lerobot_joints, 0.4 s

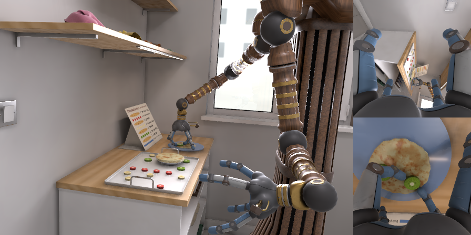R joints 70 72 -124 92 67 -59 -12, 560 -460 21, 0 0 -100, 69 73 0, 48, tips 0 -34 163, 145 0 158, 0 34 163, -146 0 158. L joints 25 -14 64 96 88 -107 131, 239 560 143, 92 -31 -25, 39 62 68, 195, tips 0 110 179, 110 0 179, 0 -110 179, -110 0 179. Torso joints 518. Base. Camera 213 1417 512, 20 -97 -16, -98 -21 5
{"right_j1.pos": 70.1, "right_j2.pos": 71.9, "right_j3.pos": -124.3, "right_j4.pos": 92.5, "right_j5.pos": 66.8, "right_j6.pos": -58.7, "right_j7.pos": -11.9, "right_grip.pos": 25, "right_thumb_x.pos": 0.0, "right_thumb_y.pos": -34.0, "right_thumb_z.pos": 163.0, "right_index_x.pos": 145.0, "right_index_y.pos": 0.0, "right_index_z.pos": 158.3, "right_middle_x.pos": -0.1, "right_middle_y.pos": 33.8, "right_middle_z.pos": 162.6, "right_ring_x.pos": -145.8, "right_ring_y.pos": 0.0, "right_ring_z.pos": 157.7, "left_j1.pos": 25.4, "left_j2.pos": -14.5, "left_j3.pos": 64.0, "left_j4.pos": 96.0, "left_j5.pos": 87.6, "left_j6.pos": -106.5, "left_j7.pos": 130.8, "left_grip.pos": 100, "left_thumb_x.pos": 0.0, "left_thumb_y.pos": 109.7, "left_thumb_z.pos": 178.9, "left_index_x.pos": 109.7, "left_index_y.pos": 0.0, "left_index_z.pos": 178.9, "left_middle_x.pos": -0.4, "left_middle_y.pos": -110.0, "left_middle_z.pos": 178.8, "left_ring_x.pos": -109.8, "left_ring_y.pos": 0.0, "left_ring_z.pos": 178.8, "t1.pos": 518.4, "forward.pos": 0.0, "left.pos": 0.0, "turn_left.pos": 0.0}

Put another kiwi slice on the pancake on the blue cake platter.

{"right_j1.pos": 70.0, "right_j2.pos": 71.8, "right_j3.pos": -124.3, "right_j4.pos": 92.5, "right_j5.pos": 66.8, "right_j6.pos": -58.8, "right_j7.pos": -11.7, "right_grip.pos": 25, "right_thumb_x.pos": 0.0, "right_thumb_y.pos": -34.5, "right_thumb_z.pos": 162.9, "right_index_x.pos": 146.0, "right_index_y.pos": 0.0, "right_index_z.pos": 157.5, "right_middle_x.pos": -0.1, "right_middle_y.pos": 33.4, "right_middle_z.pos": 162.5, "right_ring_x.pos": -146.3, "right_ring_y.pos": 0.0, "right_ring_z.pos": 157.3, "left_j1.pos": 25.4, "left_j2.pos": -14.5, "left_j3.pos": 64.0, "left_j4.pos": 96.0, "left_j5.pos": 87.6, "left_j6.pos": -106.5, "left_j7.pos": 130.8, "left_grip.pos": 100, "left_thumb_x.pos": 0.0, "left_thumb_y.pos": 109.8, "left_thumb_z.pos": 178.8, "left_index_x.pos": 109.7, "left_index_y.pos": 0.0, "left_index_z.pos": 178.9, "left_middle_x.pos": 0.0, "left_middle_y.pos": -109.8, "left_middle_z.pos": 178.8, "left_ring_x.pos": -109.8, "left_ring_y.pos": 0.0, "left_ring_z.pos": 178.8, "t1.pos": 518.4, "forward.pos": 0.1, "left.pos": 0.0, "turn_left.pos": 0.0}
